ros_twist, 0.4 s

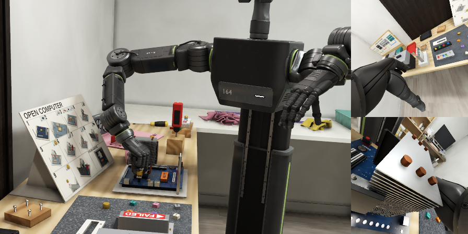R 346 -255 63, 0 1 -100, -28 96 0, 5, tips 6 27 105, 23 50 106, 6 38 59, -8 35 52, -18 34 46. L 494 294 351, 0 0 -100, -87 50 0, 81, tips 13 10 103, 18 -89 104, 3 -90 105, -11 -90 102, -24 -88 86. Base. Camera 1341 517 513, -82 -53 -20, -55 83 6

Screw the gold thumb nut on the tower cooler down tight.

right_twist: {linear: {x: 0.000, y: 0.000, z: 0.000}, angular: {x: 0.00, y: 0.00, z: 0.00}}
right_gripper: {position: 0.000}
right_thumb: {thumb_x: -0.017, thumb_y: -0.004, thumb_z: 0.001}
right_index: {index_x: 0.004, index_y: 0.009, index_z: 0.002}
right_middle: {middle_x: 0.000, middle_y: 0.000, middle_z: 0.000}
right_ring: {ring_x: 0.000, ring_y: 0.000, ring_z: 0.000}
right_little: {little_x: 0.000, little_y: 0.000, little_z: 0.000}
left_twist: {linear: {x: 0.000, y: 0.000, z: 0.000}, angular: {x: 0.00, y: 0.00, z: 0.00}}
left_gripper: {position: 0.081}
left_thumb: {thumb_x: 0.000, thumb_y: 0.000, thumb_z: 0.000}
left_index: {index_x: 0.000, index_y: 0.000, index_z: 0.000}
left_middle: {middle_x: 0.000, middle_y: 0.000, middle_z: 0.000}
left_ring: {ring_x: 0.000, ring_y: 0.000, ring_z: 0.000}
left_little: {little_x: 0.000, little_y: 0.000, little_z: 0.000}
cmd_vel: {linear: {x: 0.000, y: 0.000}, angular: {z: 0.000}}
